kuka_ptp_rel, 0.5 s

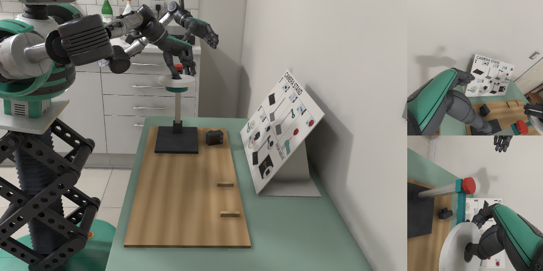R joints 119 34 -95 116 66 -73 27, 498 -26 270, 37 -36 -85, 65 76 -4, 35, tips 14 20 124, 23 70 125, 6 71 125, -10 43 56, -22 41 51. L joints 45 41 6 94 87 -83 39, 555 264 330, -2 -89 -46, -100 0 5, 96, tips 15 12 123, 21 -106 124, 4 -106 125, -13 -107 122, -28 -104 102. Torso joints 240. Base. Camera 508 -1166 622, 5 90 -44, 100 -3 5

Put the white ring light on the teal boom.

R: PTP_REL {A1 -0.44, A2 2.77, A3 -0.21, A4 1.57, A5 -0.58, A6 3.18, A7 1.47}
R: GRIP(20.8)
